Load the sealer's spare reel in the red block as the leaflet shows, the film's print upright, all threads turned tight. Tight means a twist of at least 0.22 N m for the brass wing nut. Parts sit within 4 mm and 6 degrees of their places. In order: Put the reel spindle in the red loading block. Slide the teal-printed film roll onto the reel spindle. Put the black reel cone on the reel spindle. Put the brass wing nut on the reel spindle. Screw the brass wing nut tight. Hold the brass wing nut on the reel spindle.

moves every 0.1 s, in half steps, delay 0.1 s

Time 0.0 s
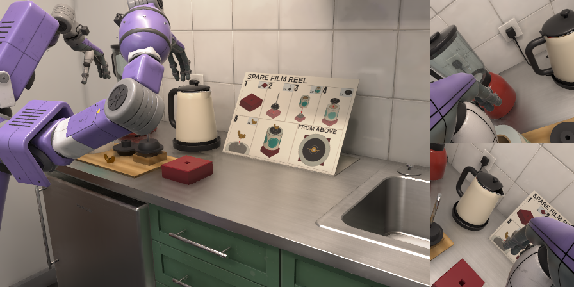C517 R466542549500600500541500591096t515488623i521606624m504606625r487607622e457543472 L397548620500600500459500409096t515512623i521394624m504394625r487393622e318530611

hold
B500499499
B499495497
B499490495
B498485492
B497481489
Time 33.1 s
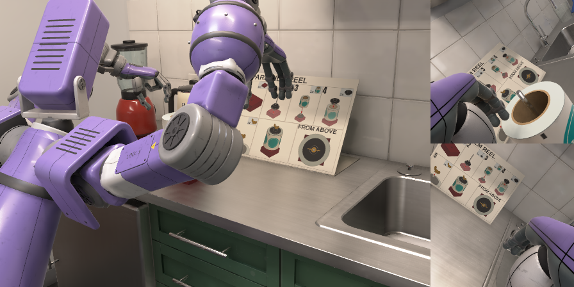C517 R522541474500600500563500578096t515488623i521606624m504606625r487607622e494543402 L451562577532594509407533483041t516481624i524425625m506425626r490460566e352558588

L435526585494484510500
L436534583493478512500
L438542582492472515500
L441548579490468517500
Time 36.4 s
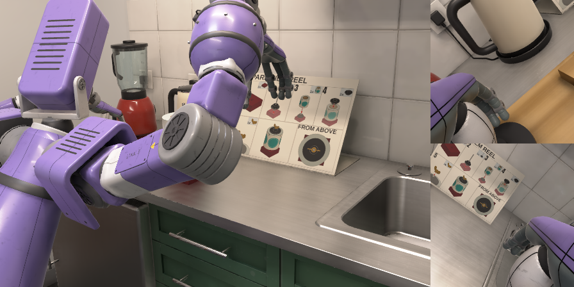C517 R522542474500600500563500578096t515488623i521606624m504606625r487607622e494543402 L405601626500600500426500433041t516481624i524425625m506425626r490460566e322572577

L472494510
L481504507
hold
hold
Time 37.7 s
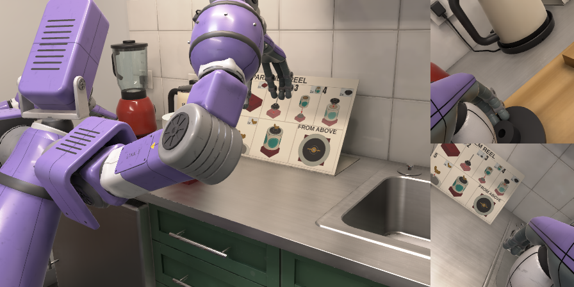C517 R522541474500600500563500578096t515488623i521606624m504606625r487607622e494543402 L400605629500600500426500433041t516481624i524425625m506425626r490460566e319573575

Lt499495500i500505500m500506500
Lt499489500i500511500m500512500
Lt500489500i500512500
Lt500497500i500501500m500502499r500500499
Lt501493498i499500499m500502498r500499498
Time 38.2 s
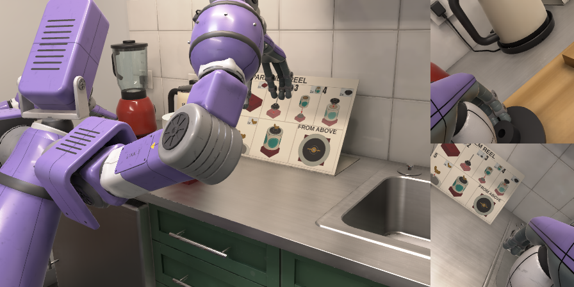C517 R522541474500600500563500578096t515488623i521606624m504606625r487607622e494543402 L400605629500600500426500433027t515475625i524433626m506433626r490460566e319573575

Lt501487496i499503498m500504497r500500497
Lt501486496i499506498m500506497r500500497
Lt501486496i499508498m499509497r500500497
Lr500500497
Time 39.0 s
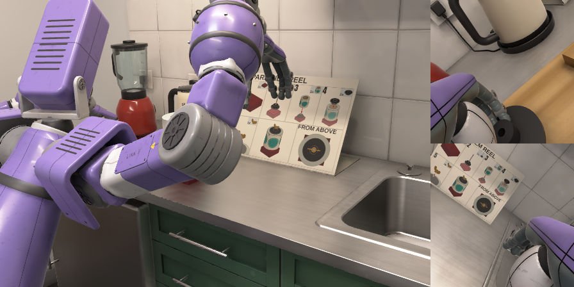C517 R522541474500600500563500578096t515488623i521606624m504606625r487607622e494543402 L400605629500600500426500433025t515473624i523432625m506433625r490460560e319573575

L505436496
Re500500500 L514414490e523478516
L529404477t500485496r500499499
L545408462501502502500
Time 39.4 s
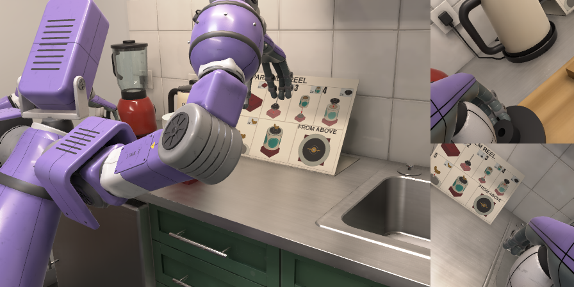C517 R522541474500600500563500578096t515488623i521606624m504606625r487607622e494543402 L401594628500600500426500433025t515473624i523432625m506433625r490459557e322571577

L559422450501504502500
L567430444500504500500
L571436442500504500500
L571436442500504500500e562458522
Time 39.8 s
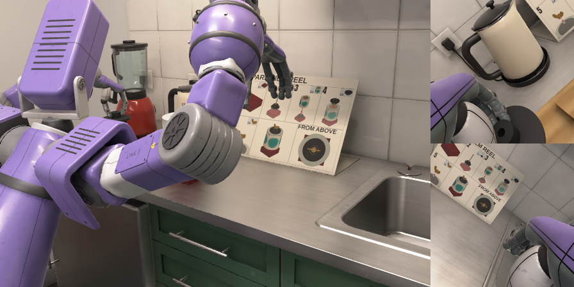C517 R522542474500600500563500578096t515488623i521606624m504606625r487607622e494543402 L412577619500600500425500434025t515473624i523432625m506433625r490458556e331565582

L572436440500504500500
L572436440500504500500
L570438441500506500500
L571436442
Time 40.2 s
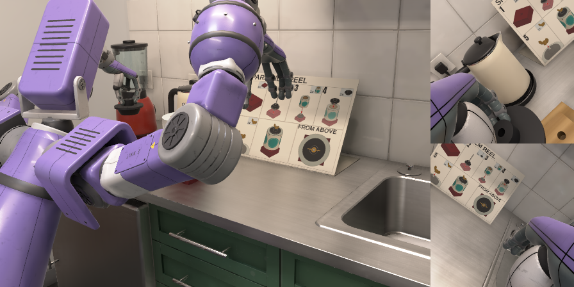C517 R522541474500600500563500578096t515488623i521606624m504606625r487607622e494543402 L426564606499600500423500436025t515473624i523432625m506433625r490458556e345557586

L572438440500504500500
L574442439500504500500
L577448434500506500500
L579460434
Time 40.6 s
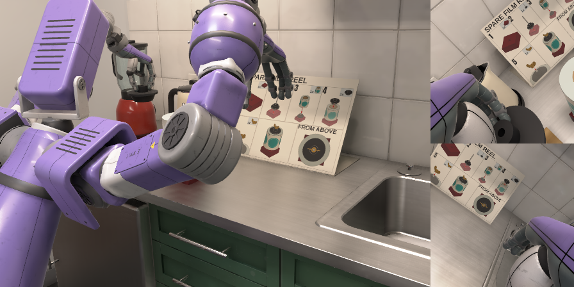C517 R522541474500600500563500578096t515488623i521606624m504606625r487607622e494543402 L441552594499600500421499439025t515473624i523432625m506433625r490458556e362547586

L582472431499504498500
L584484430499506498500e574466477
L586492430e573470473
L583498433502504499500
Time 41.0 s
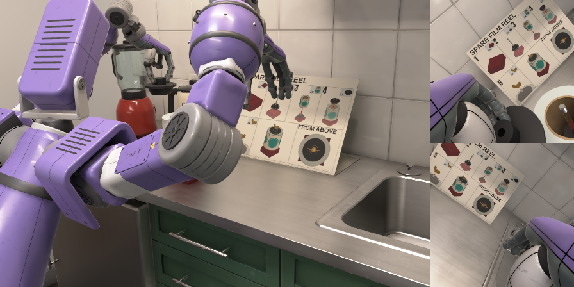C517 R522541474500600500563500578096t515488623i521606624m504606625r487607622e494543402 L458546580499600500419499441025t515473624i523432625m506433625r490458556e378539582

L567506444500504500500
L547518460
L524520481499502498500
L510512493
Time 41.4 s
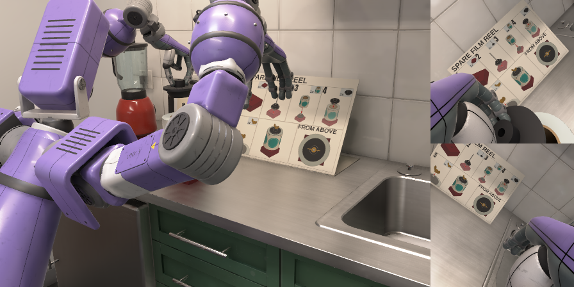C517 R522542474500600500563500578096t515488623i521606624m504606625r487607622e494543402 L472547569499600500418499443025t515473624i523432625m506433625r490458556e391536578

hold
hold
hold
L499512502
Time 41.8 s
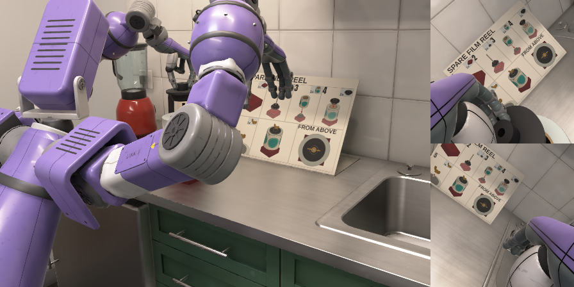C517 R522542474500600500563500578096t515488623i521606624m504606625r487607622e494543402 L473548568500600500417500444025t515473624i523432625m506433625r490458556e391536578

L501526502
L501534502
L500534500
L500542500
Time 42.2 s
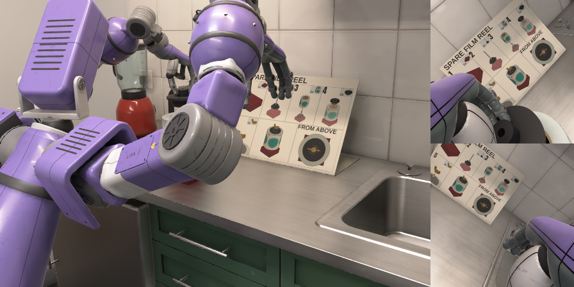C517 R522542474500600500563500578096t515488623i521606624m504606625r487607622e494543402 L473553568500600500417500444025t515473624i523432625m506433625r490458556e391539579

L500552500
L500556500t499485496m501507498r500499499
L500548500
L499530498
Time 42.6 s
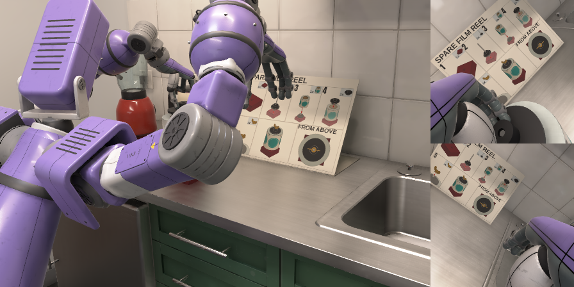C517 R522542474500600500563500578096t515488623i521606624m504606625r487607622e494543402 L473564568500600500417500444025t514473624i523432625m506433625r490457556e389544582

L499510498
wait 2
Lt501489497i499506499m500506498
L500500500t500496499i500502499m500502499
L500498500t500501500i500499500m500499500
Lt500501500i500498500
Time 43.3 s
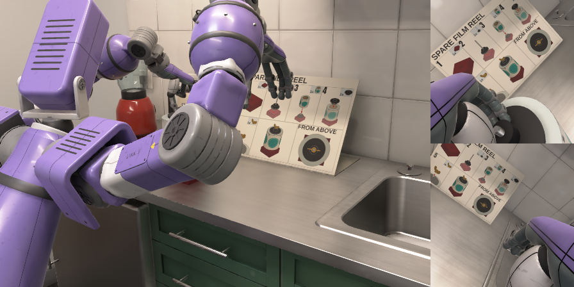C517 R522542474500600500563500578096t515488623i521606624m504606625r487607622e494543402 L473566568500600500417500444026t513474624i523433625m507432625r490457555e389546583

Lt500502500i500498500m500498500
L500498500t500502500i500497500m500498500
Lt500502500m500497500
Lt501502500m500497500r500501502
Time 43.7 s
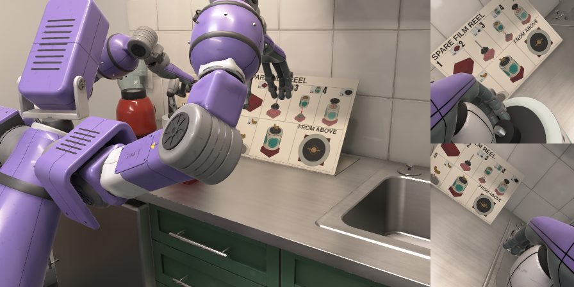C517 R522541474500600500563500578096t515488623i521606624m504606625r487607622e494543402 L473566568500600500417500444031t513476624i524429625m507430625r490457555e389546583

Lt501502500r500502506
L500496500t502502501r500502508
L500476500r500502507
L497452503i500499501r500501505
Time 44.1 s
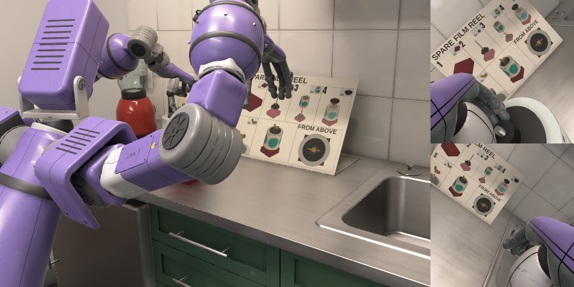C517 R522541474500600500563500578096t515488623i521606624m504606625r487607622e494543402 L473565568500600500417500444036t514478624i524428625m507427625r490459562e389546583

L472446512
L443454527
L416480540r500500501
L401506547i500501500m499501500
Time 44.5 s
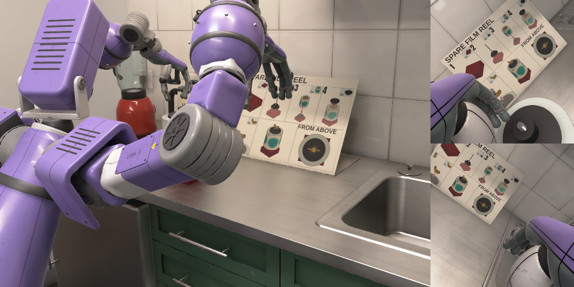C517 R522542474500600500563500578096t515488623i521606624m504606625r487607622e494543402 L466555571500600500417500444037t515479625i524427626m507427625r490460565e385542582

L402528549501496502500e398532523
L403538546501494502500t500499500
L407550545500490500500
L408560543498488501500t500498500i500501500m500501500
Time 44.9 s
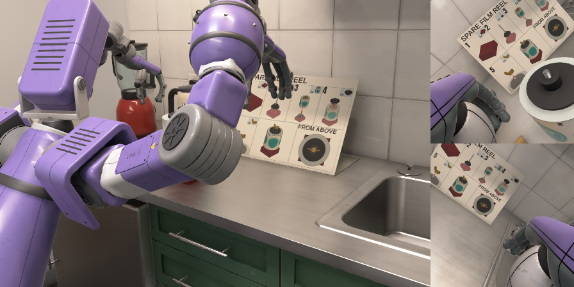C517 R522542474500600500563500578096t515488623i521606624m504606625r487607622e494544402 L446561581500600501419500442035t515478625i524428626m506428625r490460566e365548587

L412566542499484502500
L418566540501484502500t500498500i500501500
L418568540500484500500i500501500m500501500
L414570541500484500500i500501500
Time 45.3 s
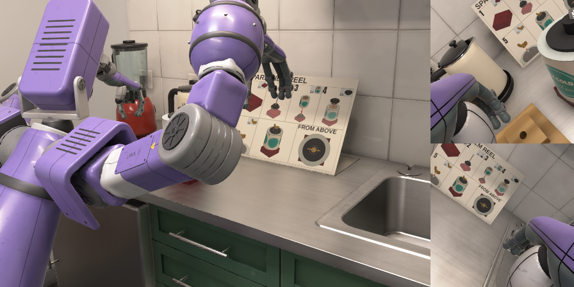C517 R522542474500600500563500578096t515488623i521606624m504606625r487607622e494544402 L428575589500600500426500433033t515477625i524429626m506429625r490460566e345558587

L417572538500486500500i500502500m500502500
L423576536500486500500
L436584531498488501500
L451588524501490502500
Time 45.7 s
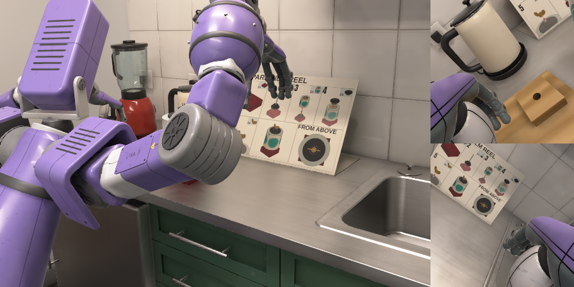C517 R522541474500600500563500578096t515488623i521606624m504606625r487607622e494544402 L411590597501600500433501426030t515476625i524431626m506431625r490460566e326568579

L471580515
L487560506500498500500
L496534501
hold
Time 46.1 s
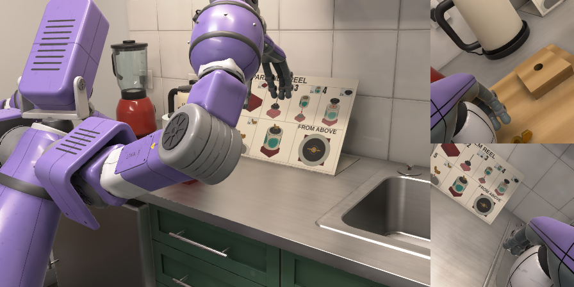C517 R522541474500600500563500578096t515488623i521606624m504606625r487607622e494544402 L406605600500600500435500424030t515476625i524431626m506431625r490460566e317572572

hold
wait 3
L502500501
hold
hold
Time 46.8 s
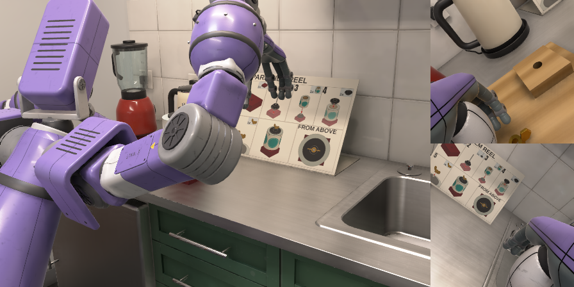C517 R522541474500600500563500578096t515488623i521606624m504606625r487607622e494543402 L406605600500600500435500424030t515476625i524431626m506431625r490460566e316572572

hold
L500514500
L500530500
L498538501
L498532501
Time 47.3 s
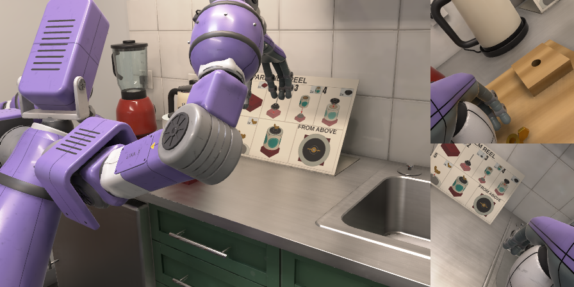C517 R522541474500600500563500578096t515488623i521606624m504606625r487607622e494543402 L406608600500600500435500424030t515476625i524431626m506431625r490460566e316572572

L498520499
L500508500
hold
hold
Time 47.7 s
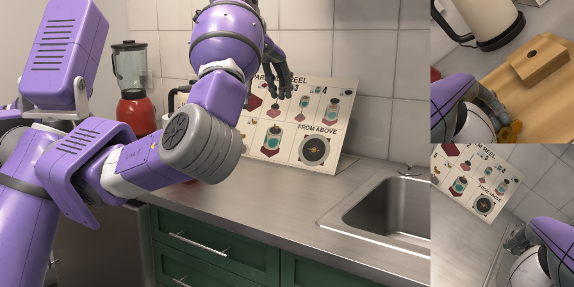C517 R522541474500600500563500578096t515488623i521606624m504606625r487607622e494543402 L406612600500600500435500424030t515476625i524431626m506431625r490460566e315573571

Lt500496500i500504500m500503500
Lt500494500i500506500m500505500
Lt500494500i500506500
Lt500494500i500506500m500505500
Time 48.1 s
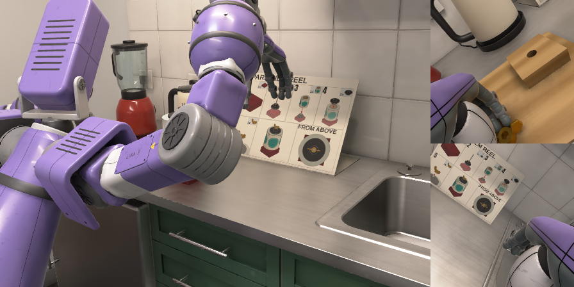C517 R522541474500600500563500578096t515488623i521606624m504606625r487607622e494543402 L406613600500600500435500424022t515472625i524435626m506434625r490460566e315573571

Lt500494500i500506500m500505500
Lt500494500i500506500m500505500
Lt500499499i500501499m500505500
Lt500496499i500504499m500501500
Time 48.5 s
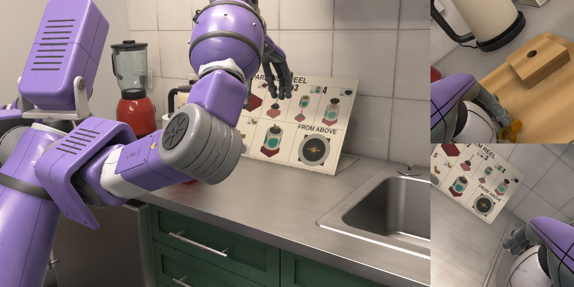C517 R522541474500600500563500578096t515488623i521606624m504606625r487607622e494543402 L406612600500600500435500424015t515469626i524439627m506439626r490460566e315573571

Lt501490497i499506498m500502498r500500499
Lt501484496i499509498m500504498r500500497
Lt502485496i498508498m500504498
Lt502487496r500500497
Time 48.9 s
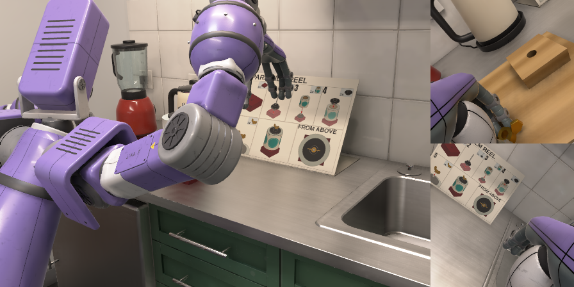C517 R522541474500600500563500578096t515488623i521606624m504606625r487607622e494543402 L406613600500600500435500424013t514468625i525440626m506440625r490460564e315573571

Li498508497r500500497
hold
Lr500500497
L500496500
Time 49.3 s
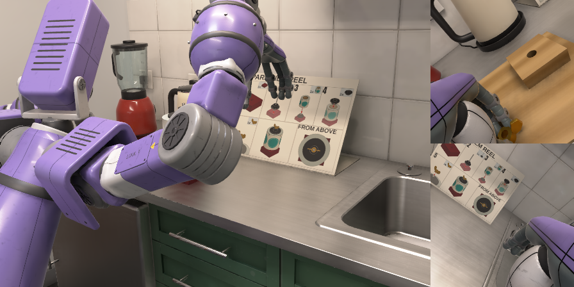C517 R522541474500600500563500578096t515488623i521606624m504606625r487607622e494543402 L406613600500600500435500424013t514467625i524440626m506440625r490460561e315573571

L499478498500496500500r500499497
L503452497500490500500
Re500498500 L513426494500484500500e529482523
L523408492500478500500t503488497r500499498e548476538
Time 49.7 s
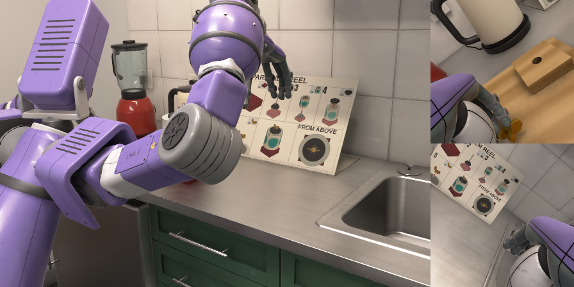C517 R522541474500600500563500578096t515488623i521606624m504606625r487607622e494543402 L406606600500600500439500421013t514467625i524440626m506440625r490459558e316573572

L537404483500474500500e574468548
L551412475501472502500t503485496i498510497m500506498r500499499e592458553
L562414470501470502500t503484495m500506497r500499499e608450552
L566418469500470500500t503483495i498511497e613442541
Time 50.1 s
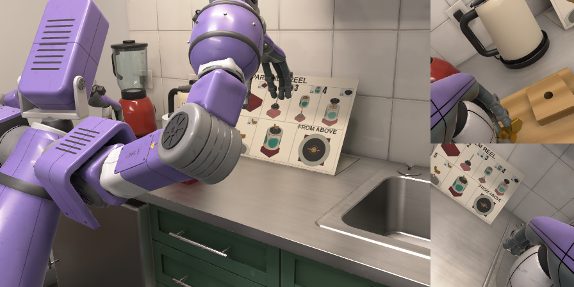C517 R522542474500600500563500578096t515488623i521606624m504606625r487607622e494543402 L415587596500600500455500411012t515467625i524440626m506441625r490458556e330566581

L568420468500470500500i498511496e610424523
L568418468500470500500e603406504
L567418466501470502500e602408492
L567422466500470500500e601418482
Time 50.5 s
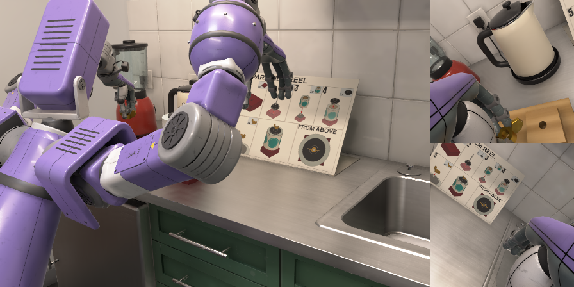C517 R522541474500600500563500578096t515488623i521606624m504606625r487607622e494543402 L428571589500600500475500403012t515467625i525440626m506441624r490457556e352551586

L573426465500470500500e596412466
L577434464500470500500e590406450
L584446460502468499500e594410436
L589460456502466499500e601426430
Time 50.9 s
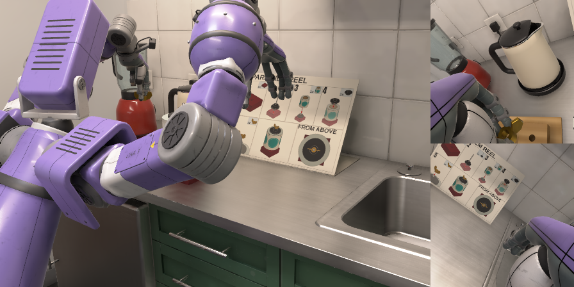C517 R522541474500600500563500578096t515488623i521606624m504606625r487607622e494543402 L443556582500600499497499400012t515467625i525440626m506441624r490457556e372533580

L595478454500468500500e606446426
L597490454500468500500e607464424
L594500457502470499500e605480422
L588504458501472498500e598488420
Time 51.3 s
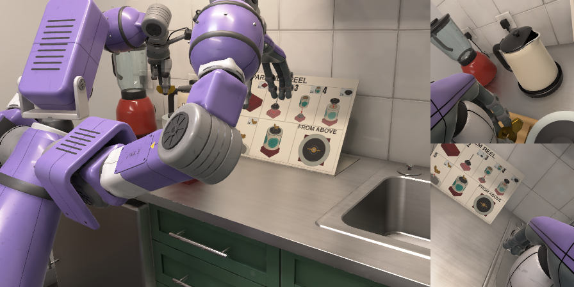C517 R522541474500600500563500578096t515488623i521606624m504606625r487607622e494543402 L463552573499600499520500402012t515467625i525440626m506441624r490457556e393521565

L560520470501482498500e565502450
L529530485499492498500e531510485
L508526498
Lt502487496i498509497m500502499
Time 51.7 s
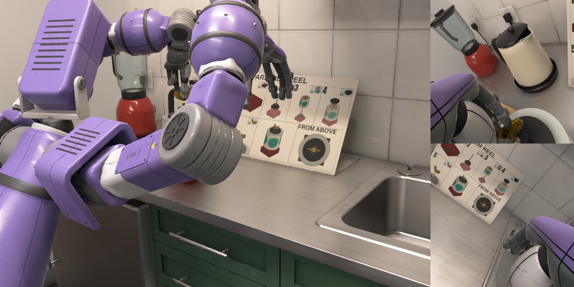C517 R522542474500600500563500578096t515488623i521606624m504606625r487607622e494543402 L473556567500600500531500405012t515467625i525440626m506441624r490457556e408521554

hold
hold
Lm500503499
hold
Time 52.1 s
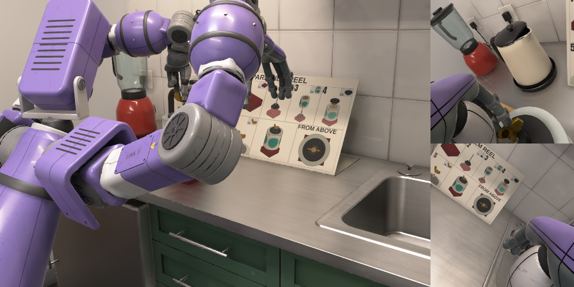C517 R522541474500600500563500578096t515488623i521606624m504606625r487607622e494543402 L473557567500600500531500405012t515467625i525440626m506440625r490457556e408521555

L498504501
L498508501
L500512500
L500512500
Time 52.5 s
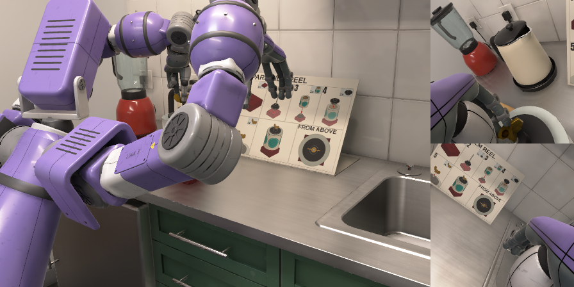C517 R522541474500600500563500578096t515488623i521606624m504606625r487607622e494543402 L473558568500600500531500405013t515467625i525440626m506440625r490457556e408521555

L500514500
L500510500
hold
L500500500m500504499
